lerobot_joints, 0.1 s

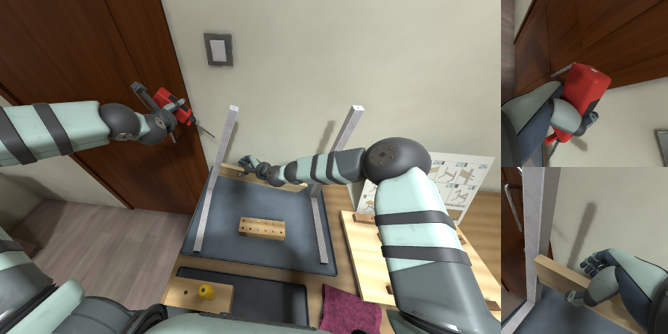R joints 112 5 36 92 -7 24 9, 584 95 184, 7 74 -67, 100 0 10, 49, tips 13 7 104, 18 69 105, 3 69 105, -11 70 102. L joints 151 43 30 112 32 32 95, 632 282 431, 92 -39 7, -35 -71 61, 9, tips 17 -26 100, 18 -51 104, 4 -45 101, -10 -53 101. Torso joints 709. Base. Head 6 48. Camera 135 10 700, 67 6 -74, 10 -100 0
{"right_j1.pos": 111.5, "right_j2.pos": 5.1, "right_j3.pos": 36.2, "right_j4.pos": 91.7, "right_j5.pos": -6.6, "right_j6.pos": 24.2, "right_j7.pos": 8.7, "right_grip.pos": 61, "right_thumb_x.pos": 13.0, "right_thumb_y.pos": 7.3, "right_thumb_z.pos": 103.9, "right_index_x.pos": 18.2, "right_index_y.pos": 69.3, "right_index_z.pos": 105.1, "right_middle_x.pos": 3.2, "right_middle_y.pos": 69.4, "right_middle_z.pos": 104.9, "right_ring_x.pos": -10.8, "right_ring_y.pos": 70.1, "right_ring_z.pos": 102.0, "left_j1.pos": 150.7, "left_j2.pos": 43.2, "left_j3.pos": 30.2, "left_j4.pos": 112.4, "left_j5.pos": 32.0, "left_j6.pos": 32.3, "left_j7.pos": 95.0, "left_grip.pos": 11, "left_thumb_x.pos": 17.3, "left_thumb_y.pos": -26.5, "left_thumb_z.pos": 100.5, "left_index_x.pos": 18.2, "left_index_y.pos": -50.6, "left_index_z.pos": 103.7, "left_middle_x.pos": 3.6, "left_middle_y.pos": -45.4, "left_middle_z.pos": 100.9, "left_ring_x.pos": -9.9, "left_ring_y.pos": -52.9, "left_ring_z.pos": 100.8, "t1.pos": 708.6, "forward.pos": 0.0, "left.pos": 0.0, "turn_left.pos": 0.0, "pan.pos": 5.5, "tilt.pos": 47.8}

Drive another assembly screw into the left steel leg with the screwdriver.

{"right_j1.pos": 116.7, "right_j2.pos": 9.1, "right_j3.pos": 35.7, "right_j4.pos": 99.1, "right_j5.pos": -6.7, "right_j6.pos": 24.9, "right_j7.pos": 8.4, "right_grip.pos": 62, "right_thumb_x.pos": 13.1, "right_thumb_y.pos": 8.2, "right_thumb_z.pos": 104.8, "right_index_x.pos": 18.1, "right_index_y.pos": 70.3, "right_index_z.pos": 105.1, "right_middle_x.pos": 2.8, "right_middle_y.pos": 70.2, "right_middle_z.pos": 104.8, "right_ring_x.pos": -10.8, "right_ring_y.pos": 70.8, "right_ring_z.pos": 102.0, "left_j1.pos": 150.9, "left_j2.pos": 48.6, "left_j3.pos": 31.1, "left_j4.pos": 110.5, "left_j5.pos": 28.3, "left_j6.pos": 27.8, "left_j7.pos": 97.3, "left_grip.pos": 0, "left_thumb_x.pos": 20.2, "left_thumb_y.pos": -61.5, "left_thumb_z.pos": 82.5, "left_index_x.pos": 15.2, "left_index_y.pos": -18.5, "left_index_z.pos": 87.6, "left_middle_x.pos": 3.7, "left_middle_y.pos": -42.9, "left_middle_z.pos": 99.9, "left_ring_x.pos": -9.0, "left_ring_y.pos": -47.8, "left_ring_z.pos": 99.3, "t1.pos": 708.7, "forward.pos": 0.0, "left.pos": 0.0, "turn_left.pos": 0.0, "pan.pos": 5.5, "tilt.pos": 47.8}
